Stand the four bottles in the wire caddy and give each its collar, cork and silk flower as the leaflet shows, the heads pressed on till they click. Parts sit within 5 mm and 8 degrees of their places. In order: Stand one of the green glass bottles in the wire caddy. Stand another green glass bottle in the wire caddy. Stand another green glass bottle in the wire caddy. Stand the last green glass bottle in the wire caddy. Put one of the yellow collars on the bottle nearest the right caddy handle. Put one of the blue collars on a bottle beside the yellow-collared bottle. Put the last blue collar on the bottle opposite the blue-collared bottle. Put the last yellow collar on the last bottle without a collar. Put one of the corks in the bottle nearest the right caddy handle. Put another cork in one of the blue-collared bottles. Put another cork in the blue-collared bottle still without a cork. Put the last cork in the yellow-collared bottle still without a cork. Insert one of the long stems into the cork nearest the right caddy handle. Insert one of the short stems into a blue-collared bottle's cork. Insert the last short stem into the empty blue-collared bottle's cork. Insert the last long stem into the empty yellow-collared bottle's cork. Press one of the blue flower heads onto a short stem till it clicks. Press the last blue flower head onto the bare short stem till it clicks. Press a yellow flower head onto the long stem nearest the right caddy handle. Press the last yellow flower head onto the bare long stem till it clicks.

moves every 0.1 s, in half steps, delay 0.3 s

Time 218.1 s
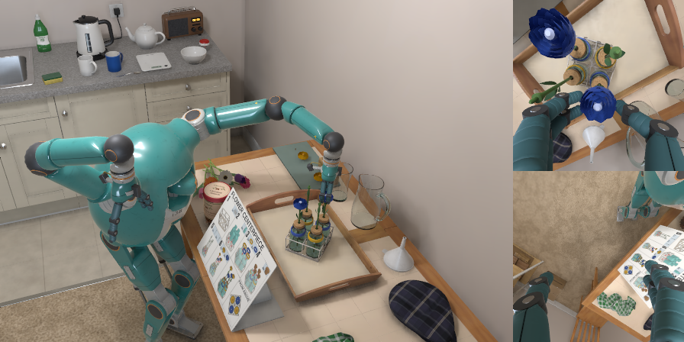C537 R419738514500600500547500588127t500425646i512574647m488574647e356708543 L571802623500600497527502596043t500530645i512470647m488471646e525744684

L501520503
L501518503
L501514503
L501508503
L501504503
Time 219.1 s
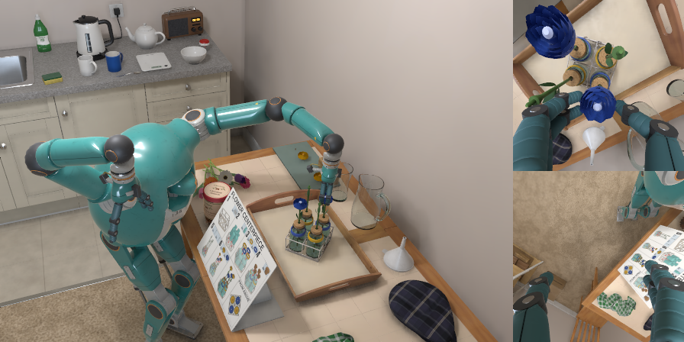C537 R419738514500600500547500588127t500425646i512574647m488574647e357708543 L571804622500600498527502596043t500530645i512470647m488471646e526745683

Lt500501500i500499500m500499500
L500496500t500502500i500498500m500498500
L500478500t500503500i500497500m500497500
L501458503t500503500i500496500m500496500
L500444519t500506500i500494500m500494500
L498444539t500505500
L496462568
L496484594m500498500
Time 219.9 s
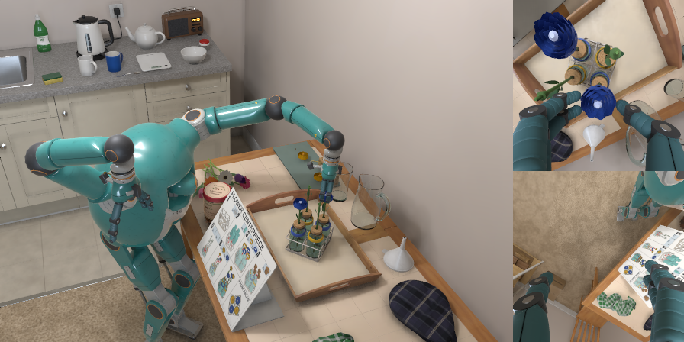C537 R419738514500600500547500588127t500425646i512574647m488574647e356708543 L571799623500600498527502596050t500534645i512467647m488468646e525743683

L496496606
L496498608
L496500608
L494502606
L495502604502500501500e467496573
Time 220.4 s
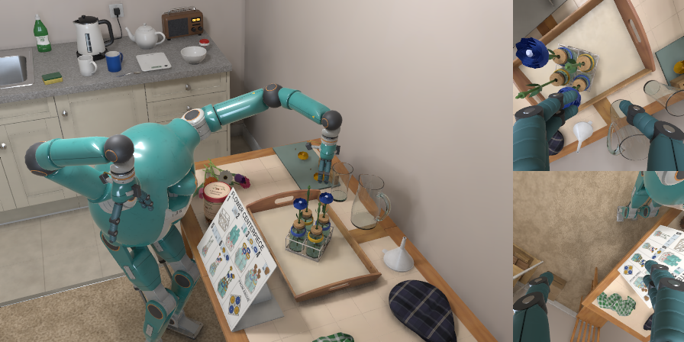C537 R419738514500600500547500588127t500425646i512574647m488574647e357708543 L571790642500600498527502596060t500539645i512462647m488463646e522738701

L496500606
L496498606
L496504608
L496500606
L494500608
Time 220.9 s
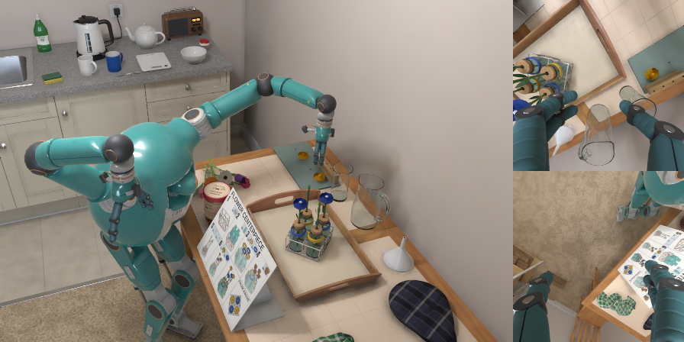C537 R419738514500600500547500588127t500425646i512574647m488574647e356707543 L570790671501600498527502596060t500539645i512462647m488462646e514738723

L494500606
L497502604
L496506606
L496514606503502499500
L496526602
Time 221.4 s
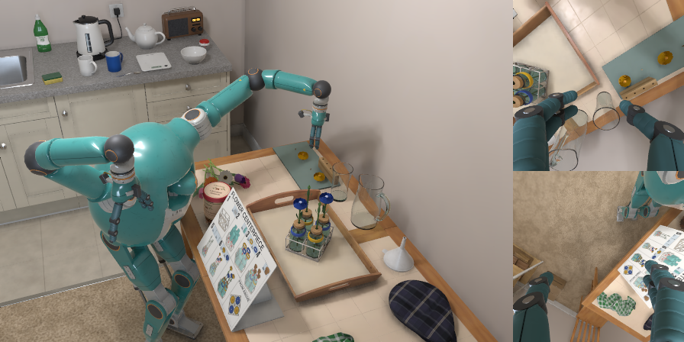C537 R419738514500600500547500588127t500425646i512574647m488574647e356707543 L569790701500600498527502596060t500539645i512462647m488462646e504741739

L495540597
L496554589
L498566582
L498576575
L497582566
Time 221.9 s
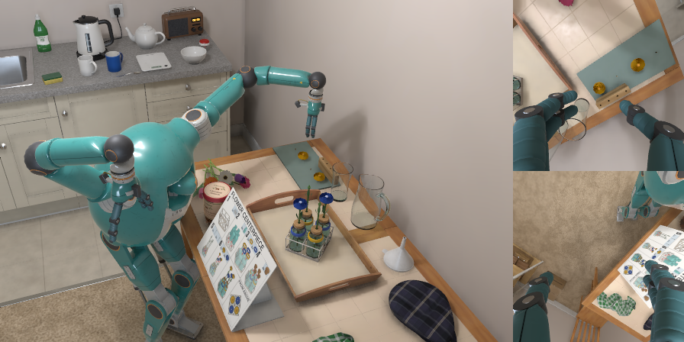C537 R419738514500600500547500588127t500425646i512574647m488574647e356707543 L568796729501600499528501596060t500539645i512462647m488462646e495743748

L496584562
L498586563
L499584561
L498582556
L498572552
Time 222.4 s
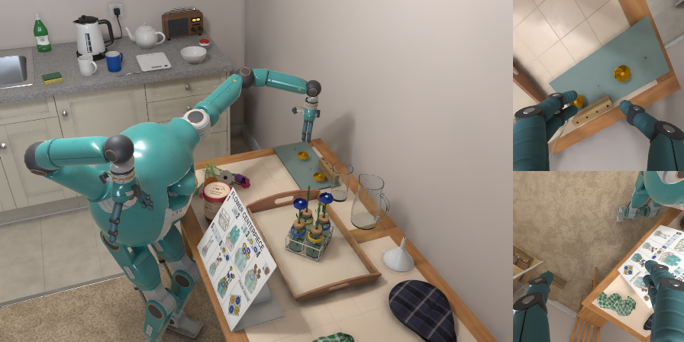C537 R419738514500600500547500588127t500425646i512574647m488574647e356707543 L567817749500600499528501596060t500539645i512462647m488462646e493746750

L498560544
L499542529
L500528519503500499500e515506488
L501512511e509500492
L502502501
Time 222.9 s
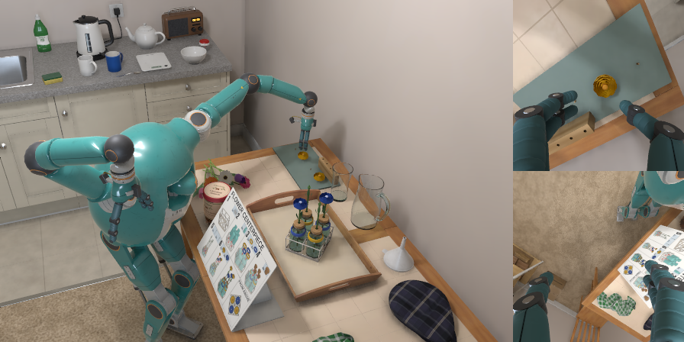C537 R419738514500600500547500588127t500425646i512574647m488574647e356707543 L567837763500600499528501596060t500539645i512462647m488462646e498751747

hold
hold
L498520499
L496540499498498499500
L498550499
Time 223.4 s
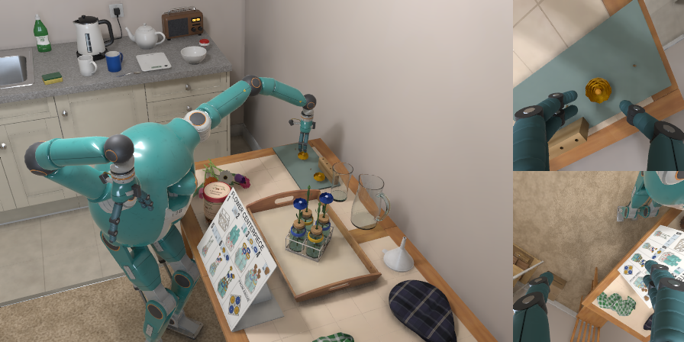C537 R419738514500600500547500588127t500425646i512574647m488574647e356708543 L567841766501600500528500596060t500539645i512462647m488462646e500752746

L500550500500500500500
L500540500
L500528500
hold
L500504500
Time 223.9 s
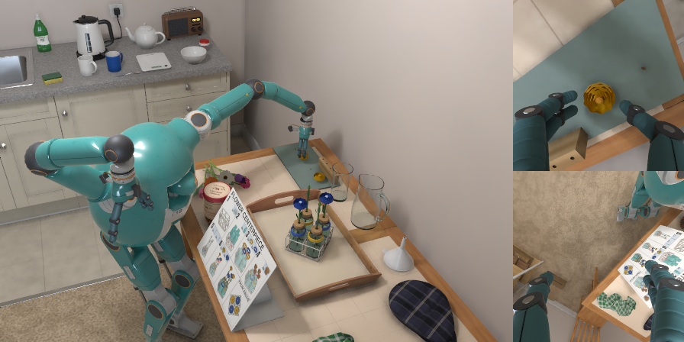C537 R419738514500600500547500588127t500425646i512574647m488574647e356708543 L566851766501600499527500596060t500539645i512462647m488462646e503757744

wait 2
Lt500496500i500504500m500504500
Lt500495500i500505500m500505500
Lt500495500i500505500
Lt500495500i500505500m500505500
Lt500495500i500505500m500505500
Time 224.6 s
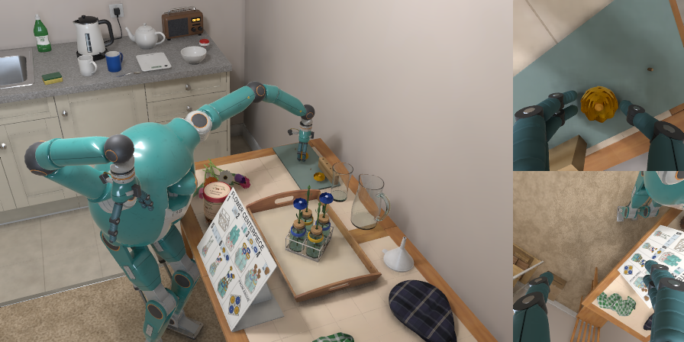C537 R419738514500600500547500588127t500425646i512574647m488574647e356708543 L566854766501600500527500596059t500538645i512463647m488463646e504759743

Lt500495500i500505500
Lt500501500i500501500m500504500
Lt500491498i500507498m500506499
Lt500481494i500514496m500513497
Lt500473491i500519495m500518495
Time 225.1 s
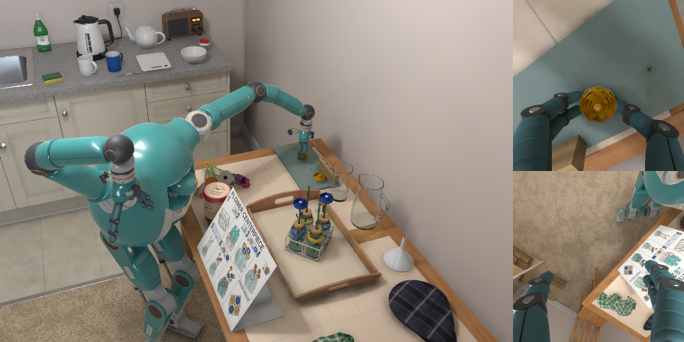C537 R419738514500600500547500588127t500425646i512574647m488574647e356708543 L566854766501600500527500596046t500532646i512469647m488469646e504759743

L500496500
L500476500i500520495m500519495
L499454496
L499434483
L501420466
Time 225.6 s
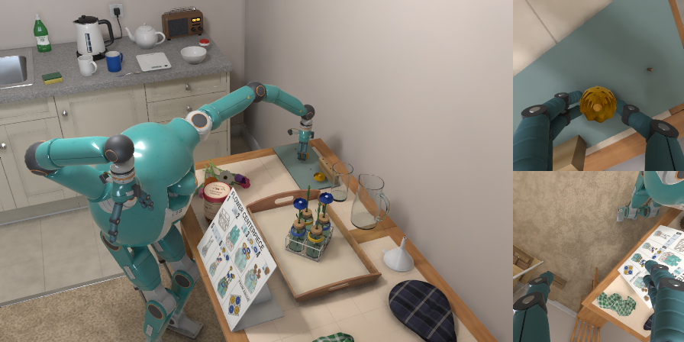C537 R419738514500600500547500588127t500425646i512574647m488574647e356708543 L566854766501600500527500596043t500530645i512470646m488471646e504758743

L502414454
L501412448
L500410443
L502408444
L502410444
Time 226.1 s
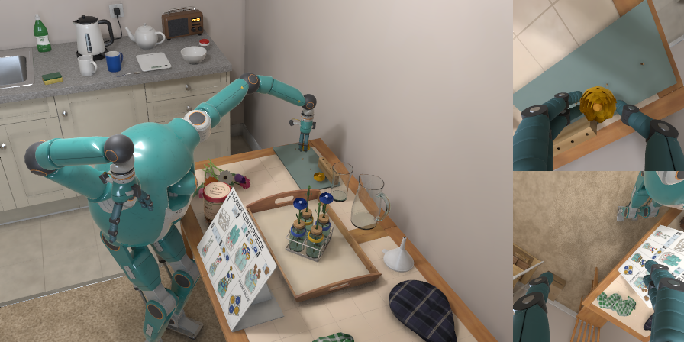C537 R419738514500600500547500588127t500425646i512574647m488574647e356708543 L566836759501600500527500596043t500530645i512470646m488471646e497749748

L502412444
L501412441
L501412441
L502414437
L502420431
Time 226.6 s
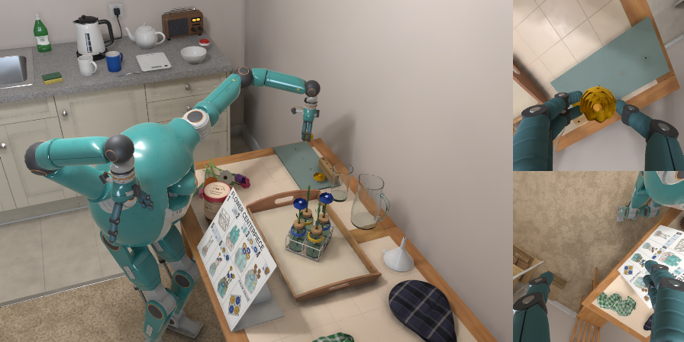C537 R419738514500600500547500588127t500425646i512574647m488574647e356708543 L567811744502600500527500596043t500530645i512470646m488471646e491745751

L503432421499500502500
L504444413
L502458404e532484466
L502470398e531482464
L501482395e532484462
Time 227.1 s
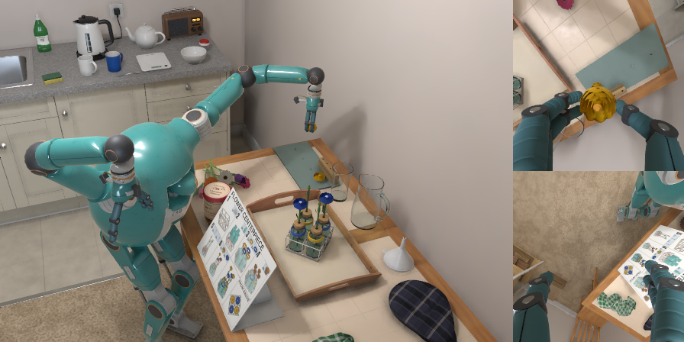C537 R419738514500600500547500588127t500425646i512574647m488574647e356708543 L567789726501600500527500596043t500530645i512470646m488471646e495743747

L501494395497500501500
L502500393
L504502394
L504500394
L502500391
